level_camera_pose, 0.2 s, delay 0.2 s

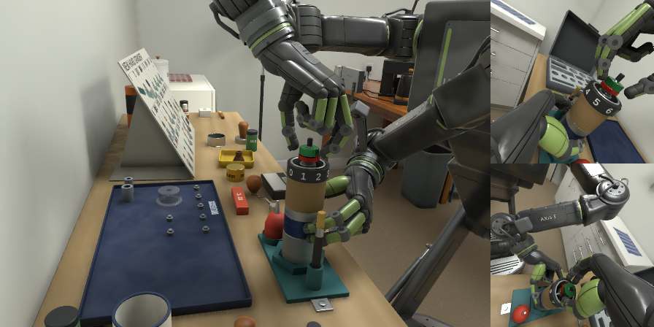R 94 156 503, 0 100 1, 91 0 -40, 31, tips 15 24 124, 24 70 126, 6 70 126, -9 40 66, -22 39 59. L 96 275 501, -89 37 -26, -29 -1 96, 47, tips 15 -16 124, 24 -78 125, 6 -78 125, -10 -43 56, -22 -42 50. Base. Camera 350, 1 35 94, 100 -3 0
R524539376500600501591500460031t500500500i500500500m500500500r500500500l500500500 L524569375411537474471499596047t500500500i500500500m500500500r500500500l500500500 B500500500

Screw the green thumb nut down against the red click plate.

R524539376500600501591501460006t500511499i500489499m500491499r499500500 L524569375411537474471499596033t502469492i498516497m500515496r500501500
